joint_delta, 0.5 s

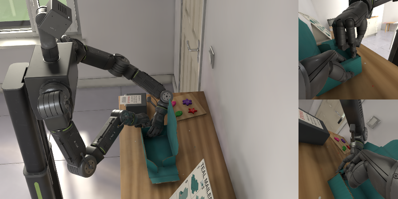R joints 10 8 -54 106 -8 -57 27, 408 94 77, 22 15 -97, 80 54 26, 0, tips 17 37 67, 15 39 104, 5 36 62, -9 33 55, -19 33 50. L joints 52 26 -81 54 120 -75 -70, 428 100 28, -51 -8 -86, 1 100 -9, 4, tips 14 -30 104, 18 -47 106, 4 -46 105, -10 -44 102, -23 -43 92. Torso joints 893. Base. Camera 363 -1424 1397, 4 80 -60, 100 -6 -2

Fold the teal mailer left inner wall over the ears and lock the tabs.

R505497501469506513500500t500500500i498507502m500500500r500500500l500500501 L501459479417527467475496t500489496i499507498m500502499r500501500l500501499 T498 B500500500
